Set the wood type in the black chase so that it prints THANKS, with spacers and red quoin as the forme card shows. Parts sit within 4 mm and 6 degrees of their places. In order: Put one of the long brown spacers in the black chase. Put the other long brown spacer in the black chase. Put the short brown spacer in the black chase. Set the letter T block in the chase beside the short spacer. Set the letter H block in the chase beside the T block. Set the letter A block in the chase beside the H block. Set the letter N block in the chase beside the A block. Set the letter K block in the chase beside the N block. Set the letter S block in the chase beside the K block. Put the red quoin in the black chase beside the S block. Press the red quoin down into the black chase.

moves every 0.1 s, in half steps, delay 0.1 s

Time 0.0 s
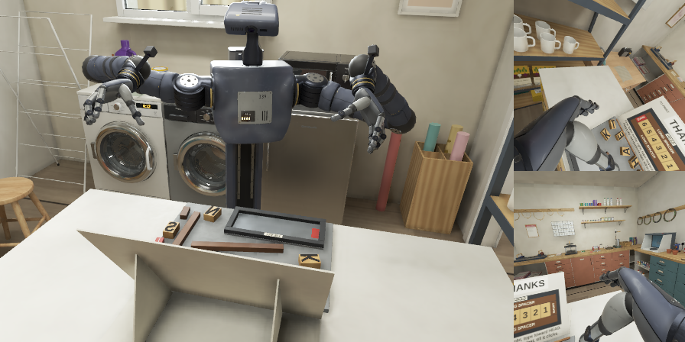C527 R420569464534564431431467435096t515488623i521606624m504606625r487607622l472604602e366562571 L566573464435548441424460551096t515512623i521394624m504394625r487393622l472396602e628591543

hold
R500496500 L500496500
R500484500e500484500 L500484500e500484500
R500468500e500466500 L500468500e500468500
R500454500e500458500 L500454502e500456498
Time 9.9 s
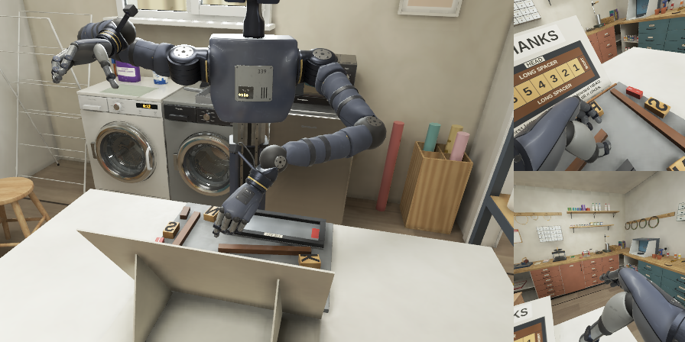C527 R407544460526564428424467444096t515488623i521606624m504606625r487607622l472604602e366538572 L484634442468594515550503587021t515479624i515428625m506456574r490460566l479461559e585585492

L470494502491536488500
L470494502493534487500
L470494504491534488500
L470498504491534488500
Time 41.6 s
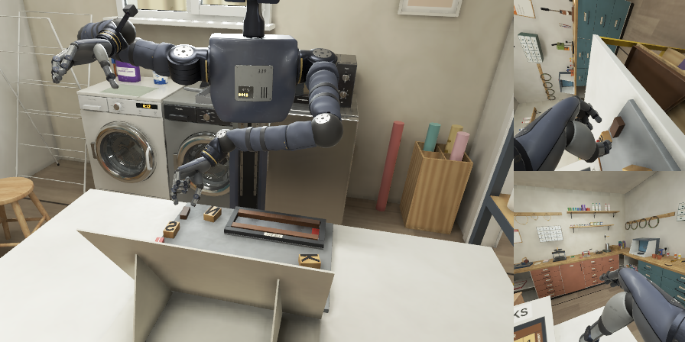C527 R407544460526564428424467444096t515488623i521606624m504606625r487607622l472604602e366538572 L454638480495570429600500493021t515478625i515427625m506456574r490460566l479461560e553582486

hold
L500516500502500500500t500494500i500504500e506528511
L500534498e512550520
L502536498t500494500i500504500e511550522
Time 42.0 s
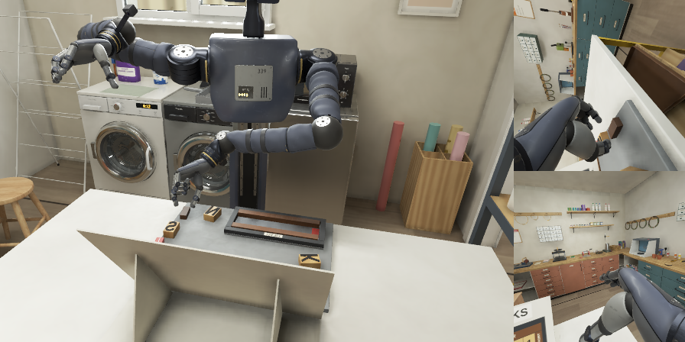C527 R407544460526564428424467444096t515488623i521606624m504606625r487607622l472604602e366538572 L454641480495571430600500493018t515475625i515429625m506456574r490460566l479461560e554584487

L502528500t500495500i500504500e510536516
L500516502t499495500i499504500e507526513
L500506500t499496500i499504500e506520511
Lt500495500i500505500e505510505
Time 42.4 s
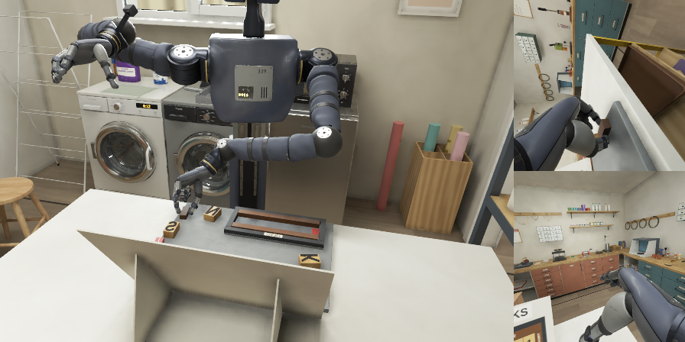C527 R407544460526564428424467444096t515488623i521606624m504606625r487607622l472604602e366538572 L454646480495571430600500493009t515469625i515434625m506456574r490460566l479461560e556592491

Lt500495500i500505500
L500498500t501496499i501504499
L500494500t501490497i502510497m500500498r500499498l500500498
L502472500500502500500t502484494i503516495m500500497r500500497
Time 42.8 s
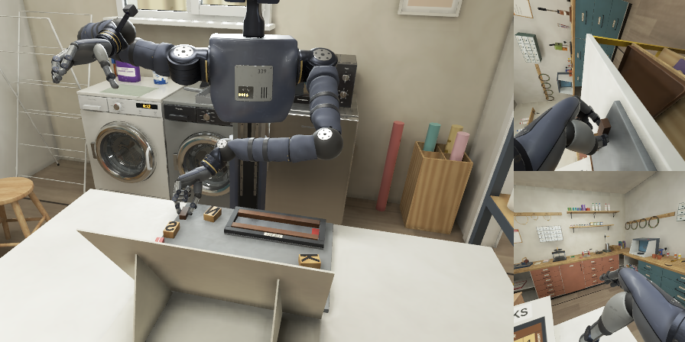C527 R407544460526564428424467444096t515488623i521606624m504606625r487607622l472604602e366538572 L454645480495571430600500493006t515467625i515436626m506456574r490460566l479461560e556594491

L512450497t501483493i502516494m500500497l501500497
L543452491502504500500t501482494i502518494m500500497r500500497
L576466484502506500500m500500497r500500497l501499498
L596478479502508500500m500500497r500500497l501500498
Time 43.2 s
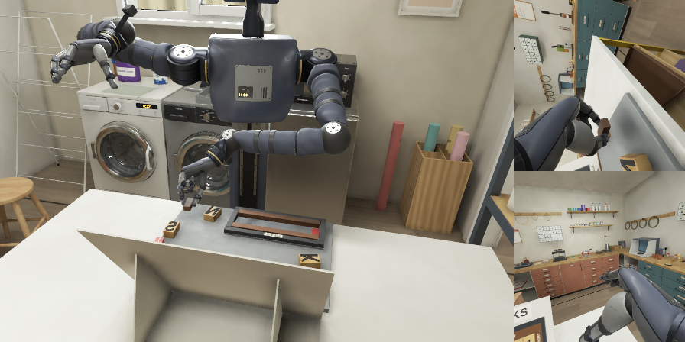C527 R407545460526564428424468444096t515488623i521606624m504606625r487607622l472604602e366538572 L460637479493571430600500490005t515466624i515437625m506456570r491460562l479461556e561588489

L600486479504508499500t502482494m500500497r500500497l500500498e607454502
L600494479504508499500e605454512
L596504479504508499500m500500497r499499497l500500498e603460523
L594510480504508499500e595466531
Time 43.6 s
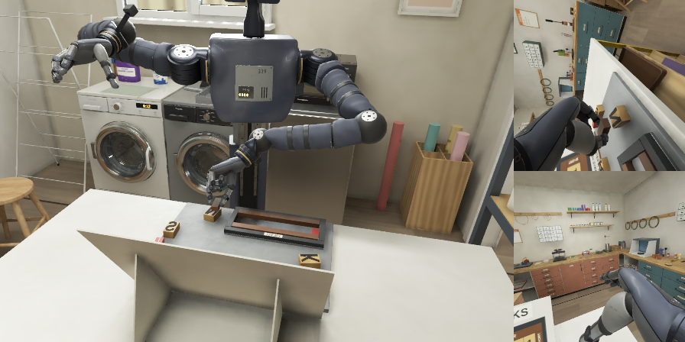C527 R407544460526564428424467444096t515488623i521606624m504606625r487607622l472604602e366538572 L481634474489573432599500484005t515466624i515437625m506456567r491460559l479460554e584580490

L588512481504506499500m500500497l500499498e582466531
L566510486502504500500
L543508491502504500500m500499498r500499499
L523504493
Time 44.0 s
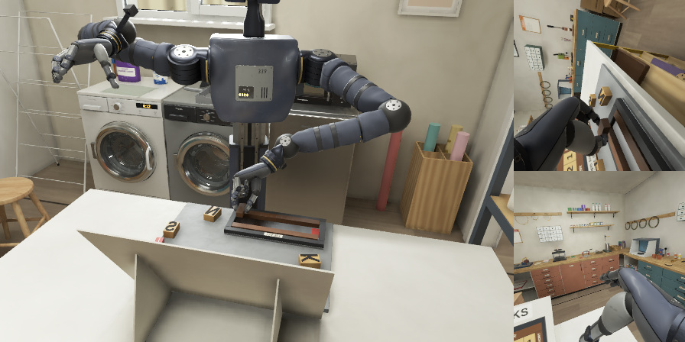C527 R408544460526564428424467444096t515488623i521606624m504606625r487607622l472604602e366538572 L498637471486574434598500480005t515466624i515437625m507456564r490459557l478459552e602573496

L511502496r500498499l500499499
L506502499
hold
hold
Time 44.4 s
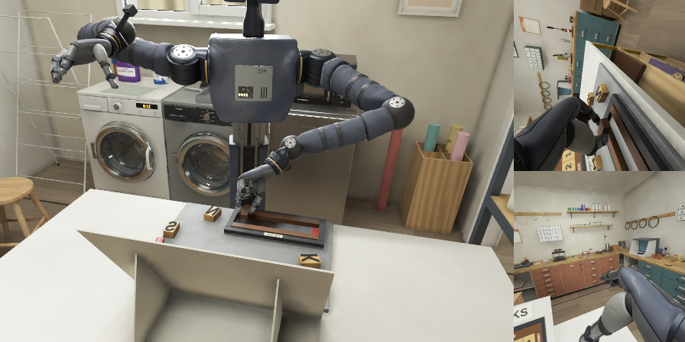C527 R407544460526564428424467444096t515488623i521606624m504606625r487607622l472604602e366538572 L500637470486574435598500479005t515466624i515437625m507455563r490457556l478458551e605571498

hold
L499506496506502501500
L501510494511504502500
L501510496509502502500
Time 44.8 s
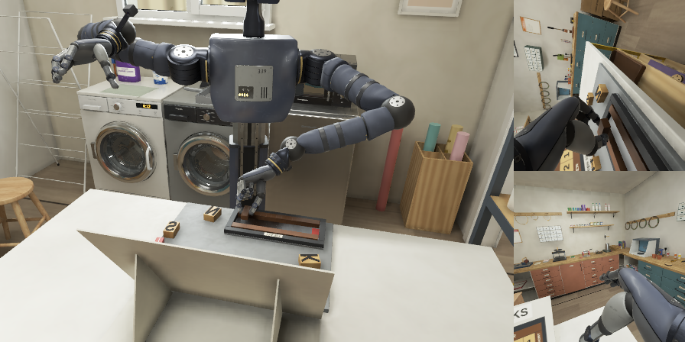C527 R407544460526564428424467444096t515488623i521606624m504606625r487607622l472604602e366538572 L500638470485576437598501478005t515466624i515437625m507455563r490457556l478458551e604571497

L502510498
L500508498
L499506496
L498502492
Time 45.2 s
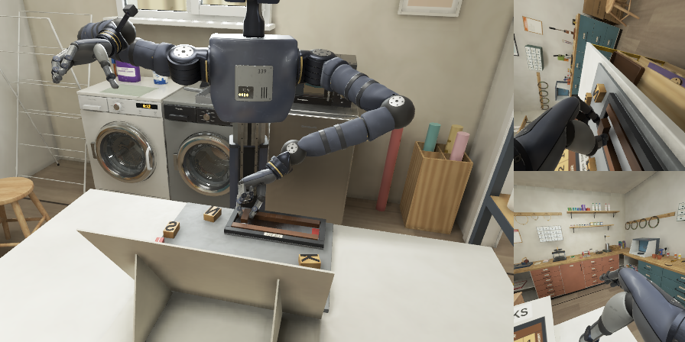C527 R407544460526564428424467444096t515488623i521606624m504606625r487607622l472604602e366538572 L500640469484578439597503478005t515466624i515437625m507455563r490457556l478458551e604570497

L498500492
L499502496494500501500
L500506498488500503500
L500508500486500503500
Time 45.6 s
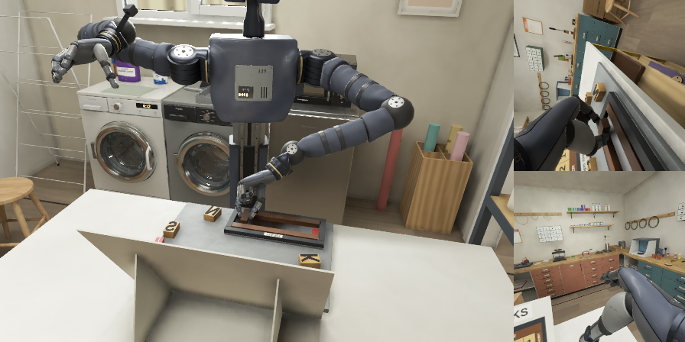C527 R407544460526564428424467444096t515488623i521606624m504606625r487607622l472604602e366538572 L500641469483576437597503477005t515466624i515437625m507455563r490457556l478458551e604571497

L502508500486500503500
L502510498
L502512500
L500514500
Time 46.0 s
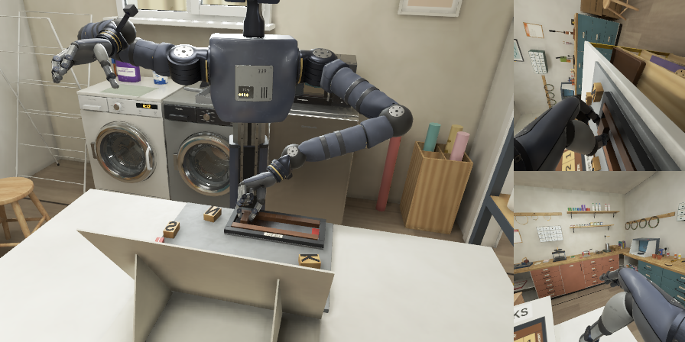C527 R407544460526564428424467444096t515488623i521606624m504606625r487607622l472604602e366538572 L500642469482571432597502477005t515466624i515437625m507455563r490457556l478458551e606578501

L500514502
L500506502498500500500
hold
hold
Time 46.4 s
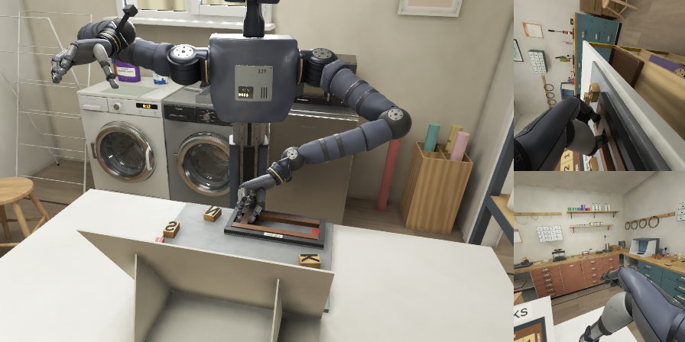C527 R407544460526564428424467444096t515488623i521606624m504606625r487607622l472604602e366538572 L500644469482571431597502477005t515466624i515437625m507455563r490457556l478458551e606580502

L500500500501500504500t501487496i502513496
L502498500502500510500t501495499i501505499
L504494499504500520500t500501500i500499500
L504492499506500529500t500502500i500498500
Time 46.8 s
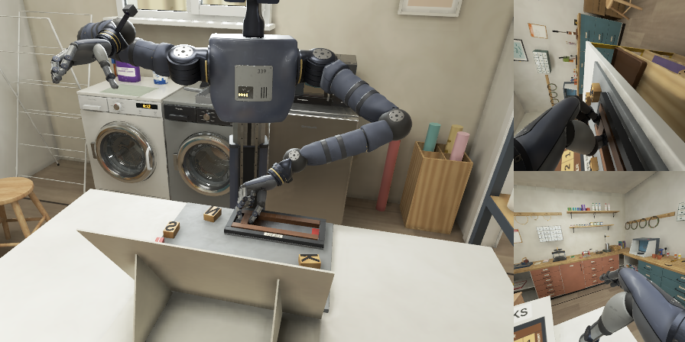C527 R407545460526564428424467444096t515488623i521606624m504606625r487607622l472604602e366538572 L500644469479570432597508477006t515467625i515436626m507455563r490457556l478458551e607582504

L504492499507500533500t500503500i500497500
L500494500507500531500t500504500i500496500
L486496503506500527500t500507500i500495500m500502503r500500503l500501504
L475498505505500522500i500498500m500501506r500501504l500501503
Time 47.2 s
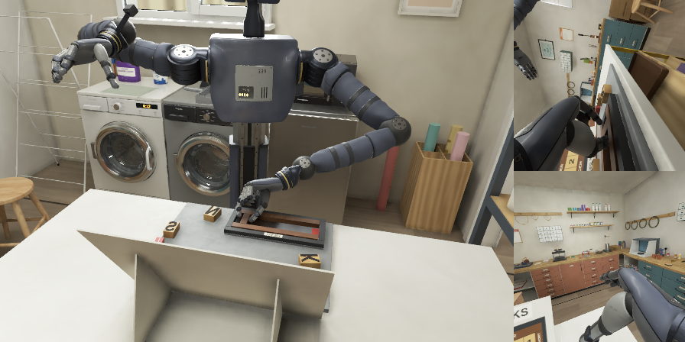C527 R407544460526564428424467444096t515488623i521606624m504606625r487607622l472604602e366538572 L500642469463567436593531478013t515471625i515432626m507455563r490457556l478458551e613591514

L471500508m500500506r500502507l501502506
L475500505m500500506r500501504l501501503
L482500504m500500502r500499503l500500503
L490500502m500500502r500500502l500500502
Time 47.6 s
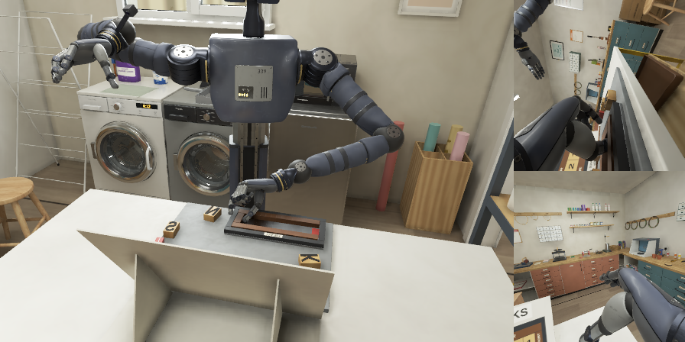C527 R407544460526564428424467444096t515488623i521606624m504606625r487607622l472604602e366538572 L494642471458565437590538479018t515476625i515430626m507456571r490459563l479460557e610598517

L498498502m500500502r500500502
L504496501
L506488499t501497499m500500502r500501501l501500501
L506478499m500500502r500501501
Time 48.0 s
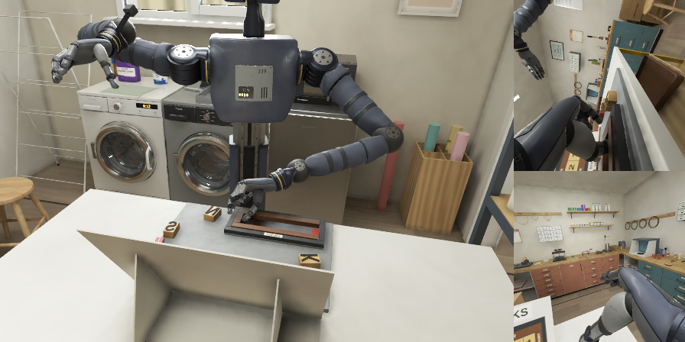C527 R407544460526564428424467444096t515488623i521606624m504606625r487607622l472604602e366538572 L494641471458565437590538479018t515477625i515430626m507457572r490459565l478461559e609598517

L506472499t500499500r500501501
L504472499t500501500
L502482500
hold
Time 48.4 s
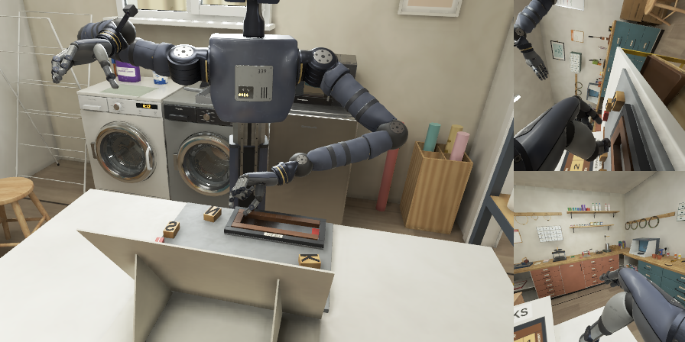C527 R407544460526564428424467444096t515488623i521606624m504606625r487607622l472604602e366538572 L495636471458565437590538479017t515475624i515430626m507457574r490460566l479461559e611594515

hold
hold
L513500483502490498500t500508500i500492500
L525500464501480494500t500509500i500491500
L534498450502470491500
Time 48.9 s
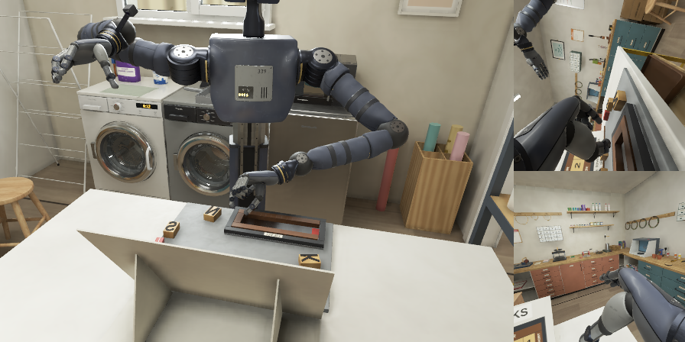C527 R407544460526564428424467444096t515488623i521606624m504606625r487607622l472604602e366538572 L496635469460566436591537482020t515478624i515428626m507457574r490460566l479461559e612593515

L539496445504466489500
L540494440502464489500e498492490
L540494438501464487500e493492487
L540492438503464487500e489496486
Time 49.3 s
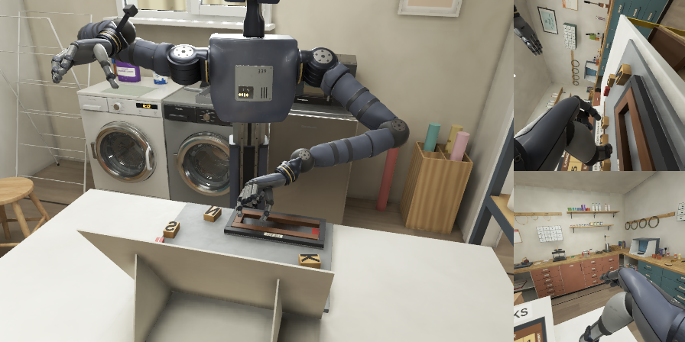C527 R407544460526564428424467444096t515488623i521606624m504606625r487607622l472604602e366538572 L505635457481569430595530505031t515485624i515421626m507457574r490460566l479461559e612592514

L542492438501464487500e486496483
L542496440502464489500
L542498438502464489500
L540500438503462487500
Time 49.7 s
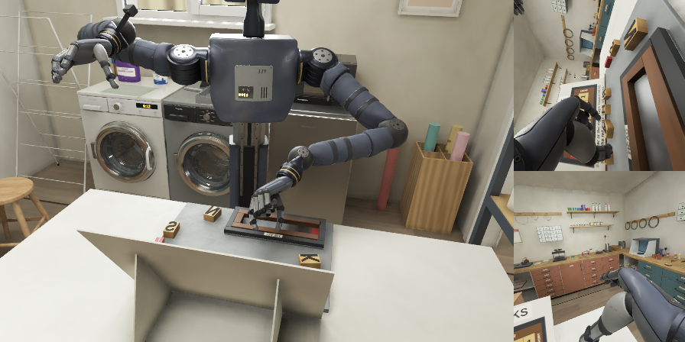C527 R407544460526564428424467444096t515488623i521606624m504606625r487607622l472604602e366538572 L515634444507571430593522531031t515485624i515421626m507457574r490460566l479461559e609591511

L540502438503462487500
L540504436501464487500
L541508436501464487500e465498473
L541508436502464489500e461496470
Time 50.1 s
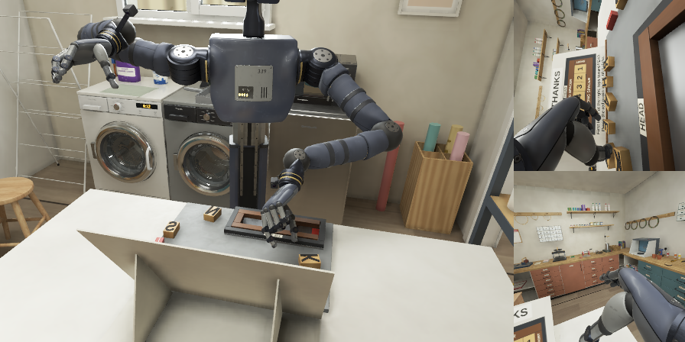C527 R407544460526564428424467444096t515488623i521606624m504606625r487607622l472604602e366538572 L525634430532571437582512556031t515485624i515421626m507457574r490460566l479461559e603592506

L541510436502464489500
L540512438503466487500
L538512441503466487500
L531510452502472491500
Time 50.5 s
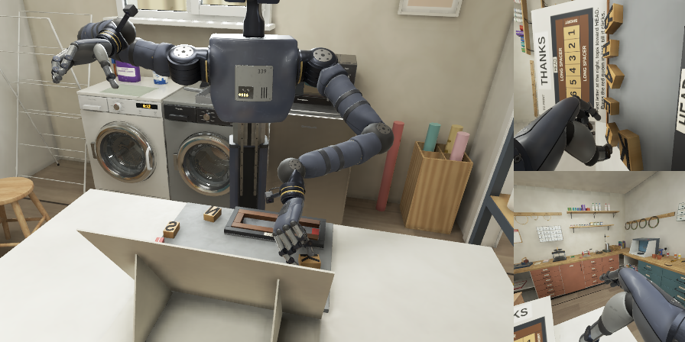C527 R407544460526564428424467444096t515488623i521606624m504606625r487607622l472604602e366538572 L535637417553569451565504576031t515485624i515421626m507457574r490460566l479461559e594592500

L522506467501482494500
L514504479499490496500
L508502490
L503500497500498500500
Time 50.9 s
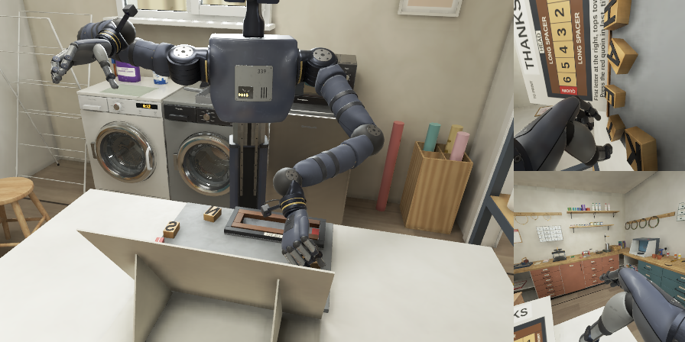C527 R407545460526564428424467444096t515488623i521606624m504606625r487607622l472604602e366538572 L541638409564566461552500585031t515485624i515421626m507457574r490460566l479461559e586592496

hold
hold
hold
L498516500498500498500t500494500i500505500
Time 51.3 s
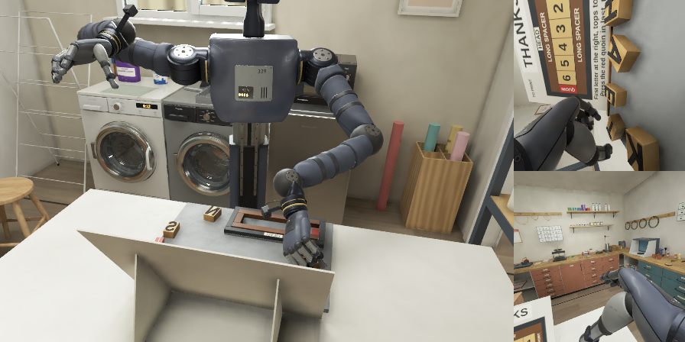C527 R407544460526564428424467444096t515488623i521606624m504606625r487607622l472604602e366538572 L541638408564566461551500586031t515485624i515421626m507457574r490460566l479461559e586592496

L498530500
L500534502i500505500
L502524500t500496500i500506500
L500514500i500506500
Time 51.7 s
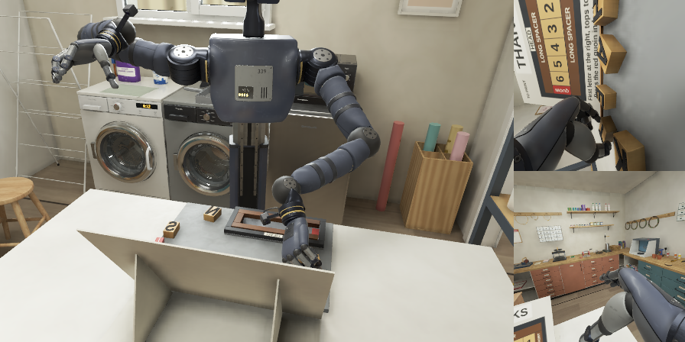C527 R407544460526564428424467444096t515488623i521606624m504606625r487607622l472604602e366538572 L541644409565565461551501586022t515479624i515427626m507457574r490460566l479461559e584594497

Lt500497500i500506500
L500502500t500496500i500506500
Li500501500
L500500500t500496499i500506498
L500492502t501489497i502513496m500500497r500500498l500500498e503490495
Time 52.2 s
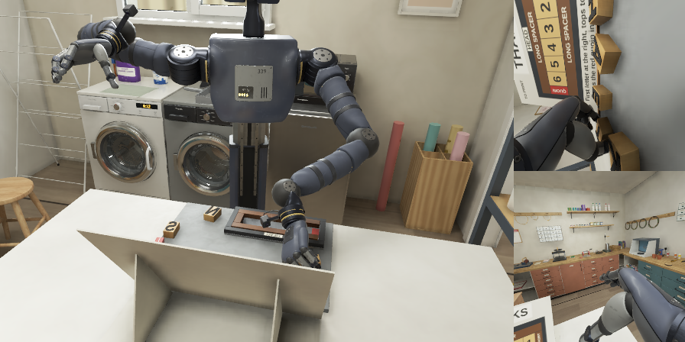C527 R407544460526564428424467444096t515488623i521606624m504606625r487607622l472604602e366538572 L541645408565565461551501586017t515476625i515432626m507457574r490460566l479461559e584595497

L499468504500502500500t502482495i503520494r500500497
L494444511500506500500t502480495i503519494m500500497r500500497l501500497
L483450534502520500500i503519494m500500497r500500497
L473470557502532500500m500500497r500500497l501500498
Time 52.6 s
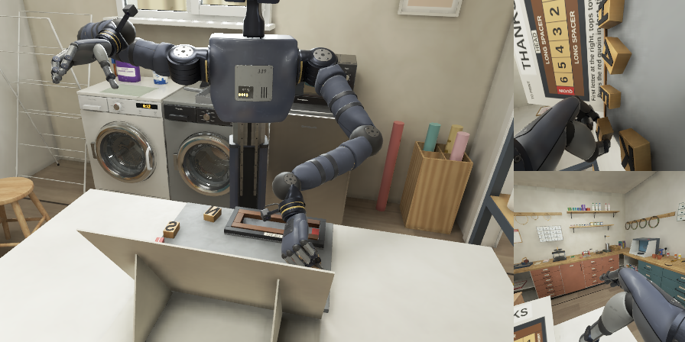C527 R407545460526564428424467444096t515488623i521606624m504606625r487607622l472604602e366538572 L540639410564565459553501585015t515476624i516434625m507456571r490460563l479461557e586592496

L469484566502536500500m500500497r500500497l500500498
L468488568502538500500m500500497r500500497l500500498e547488521
L466492569502538502500e545486521
L467492566502538502500m500500497r500499498l500499498e541488520
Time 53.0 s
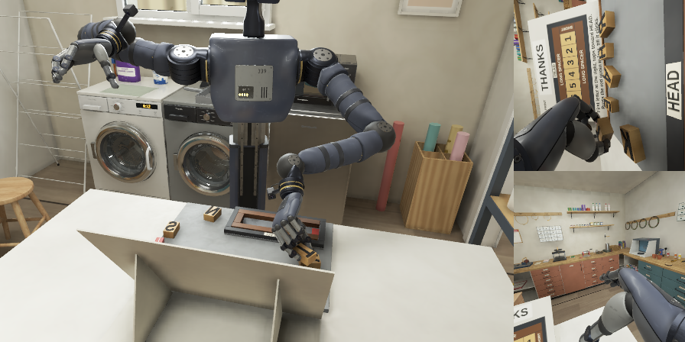C527 R407544460526564428424467444096t515488623i521606624m504606625r487607622l472604602e366538572 L533634422551566445573500568015t515476624i516434625m507456567r490460560l479460554e597590501

L467494566502538500500e537490521
L469496566502538500500e535488519
L469500566502538502500i502519494m500499498r499499498l500499498e530488518
L467502564502538502500
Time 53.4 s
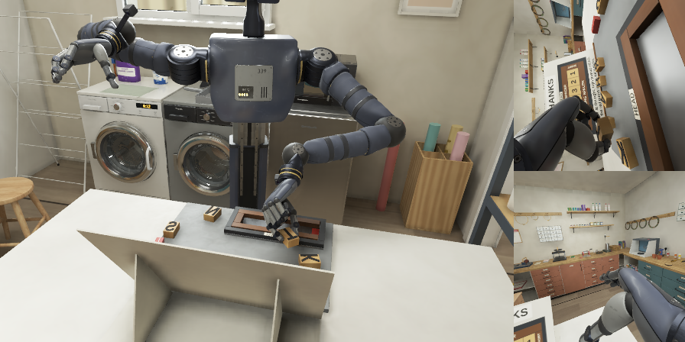C527 R407544460526564428424467444096t515488623i521606624m504606625r487607622l472604602e366538572 L525632436534566433590499545015t515476624i516434625m507456564r491459558l479459553e605587505

L466504562502538502500
L469508564502538502500r500498499
L469510564502538500500
L469510564502538500500
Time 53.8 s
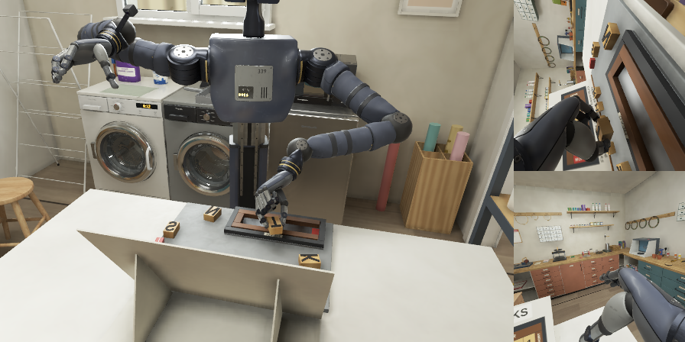C527 R407544460526564428424467444096t515488623i521606624m504606625r487607622l472604602e366538572 L517633450513567427598500517016t515476624i516434625m507455563r490458556l478459551e611586509

L468510562502538502500
L469512558502536502500
L475512546502528500500
L484510532502520500500
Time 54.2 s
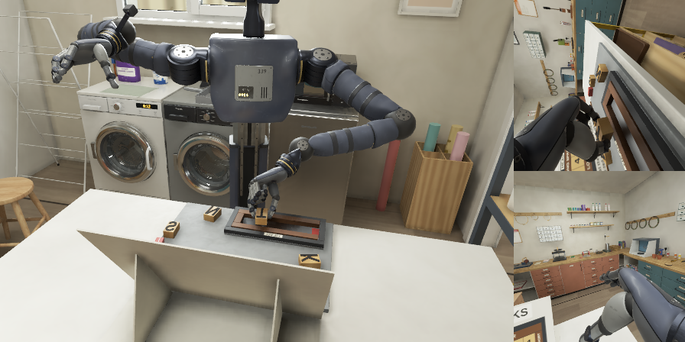C527 R407544460526564428424467444096t515488623i521606624m504606625r487607622l472604602e366538572 L509636464492568427599500489016t515476624i516434625m507455563r490457556l478459551e613583510

L490506521502512502500
L496502509502506502500
L499500504
hold
